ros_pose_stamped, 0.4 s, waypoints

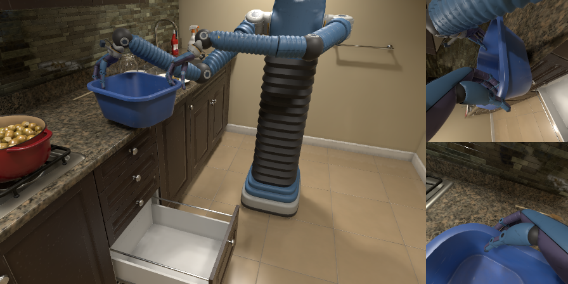R 869 -795 940, 45 7 -89, -23 -95 -19, 7, tips 15 27 146, 24 50 143, 5 49 143, -11 48 138. L 768 -447 952, 42 10 -90, -35 94 -6, 25, tips 15 -23 146, 24 -62 142, 6 -65 143, -10 -66 138. Camera 1909 70 1335, -84 -26 -47, -31 95 3
right_pose: {position: {x: 0.8687, y: -0.7945, z: 0.9402}, orientation: {x: -0.963, y: 0.134, z: -0.224, w: 0.069}}
right_gripper: {position: 0.0072}
right_thumb: {thumb_x: 0.0151, thumb_y: 0.0270, thumb_z: 0.1460}
right_index: {index_x: 0.0238, index_y: 0.0496, index_z: 0.1427}
right_middle: {middle_x: 0.0051, middle_y: 0.0487, middle_z: 0.1426}
right_ring: {ring_x: -0.0110, ring_y: 0.0485, ring_z: 0.1379}
left_pose: {position: {x: 0.7680, y: -0.4465, z: 0.9523}, orientation: {x: -0.179, y: 0.959, z: 0.011, w: 0.220}}
left_gripper: {position: 0.0254}
left_thumb: {thumb_x: 0.0146, thumb_y: -0.0230, thumb_z: 0.1465}
left_index: {index_x: 0.0238, index_y: -0.0619, index_z: 0.1425}
left_middle: {middle_x: 0.0056, middle_y: -0.0648, middle_z: 0.1425}
left_ring: {ring_x: -0.0100, ring_y: -0.0658, ring_z: 0.1380}

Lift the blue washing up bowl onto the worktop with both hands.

right_pose: {position: {x: 0.8485, y: -0.8549, z: 0.9201}, orientation: {x: -0.959, y: 0.149, z: -0.228, w: 0.074}}
right_gripper: {position: 0.0000}
right_thumb: {thumb_x: 0.0151, thumb_y: 0.0550, thumb_z: 0.1419}
right_index: {index_x: 0.0212, index_y: 0.0375, index_z: 0.1376}
right_middle: {middle_x: 0.0051, middle_y: 0.0417, middle_z: 0.1396}
right_ring: {ring_x: -0.0103, ring_y: 0.0396, ring_z: 0.1336}
left_pose: {position: {x: 0.7599, y: -0.5029, z: 0.9306}, orientation: {x: -0.167, y: 0.961, z: 0.015, w: 0.219}}
left_gripper: {position: 0.0104}
left_thumb: {thumb_x: 0.0164, thumb_y: -0.0473, thumb_z: 0.1442}
left_index: {index_x: 0.0215, index_y: -0.0468, index_z: 0.1373}
left_middle: {middle_x: 0.0055, middle_y: -0.0540, middle_z: 0.1385}
left_ring: {ring_x: -0.0099, ring_y: -0.0606, ring_z: 0.1366}
